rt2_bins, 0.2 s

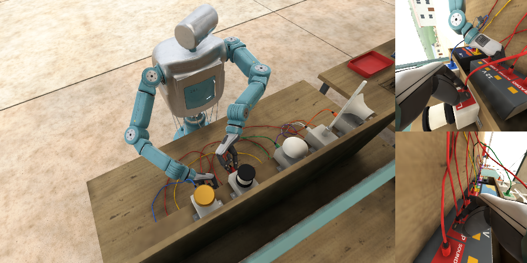R 679 -221 55, 79 5 -61, -7 100 0, 1, tips 18 35 124, 16 59 125, 6 45 63. L 681 -138 244, 78 -2 -63, 2 100 0, 2, tips 18 -34 124, 18 -58 126, 6 -45 63. Base. Camera 949 -375 995, -54 22 -81, 47 88 -7

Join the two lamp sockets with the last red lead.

0 131 128 129 128 128 132 254 128 129 127 128 126 127 128 129 128 131 129 128 128 128 124 255 128 127 127 128 130 127 128 128 128 128 128 128
